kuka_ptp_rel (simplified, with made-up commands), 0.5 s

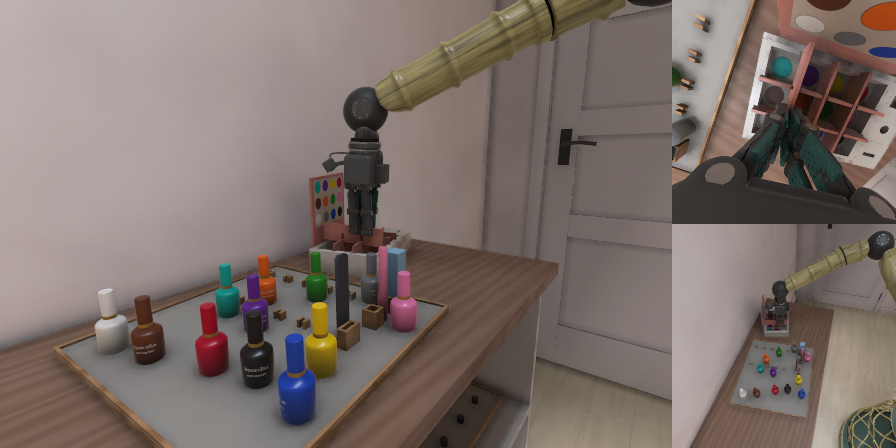R joints 150 52 10 95 -58 -63 12, 716 -572 92, 5 -1 -100, -1 -100 0, 3. Torso joints 479. Camera 433 110 256, 44 -87 -21, -90 -44 -3

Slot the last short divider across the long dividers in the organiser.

PTP_REL {A1 -0.86, A2 0.09, A3 0.32, A4 -0.14, A5 -0.30, A6 -0.11, A7 0.16}
GRIP(0.0)
